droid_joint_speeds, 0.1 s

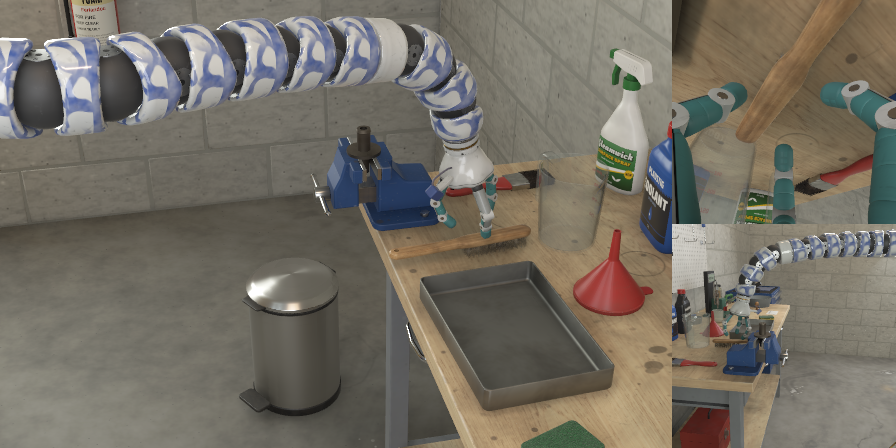R joints 10 29 -17 -2 -4 -22 -72, 949 32 968, 21 5 -98, -14 99 2, 66, tips 0 -41 147, 35 20 146, -35 20 146. Torso joints 703. Camera 440 -1410 1844, 15 85 -50, 98 -19 -2

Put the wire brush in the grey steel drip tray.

[-0.17, -0.07, 0.12, 0.04, -0.08, 0.01, -0.06, 0.54, 0.000, 0.000, 0.000, 0.000, 0.000, 0.000, 0.000, 0.000, 0.000, 0.000]
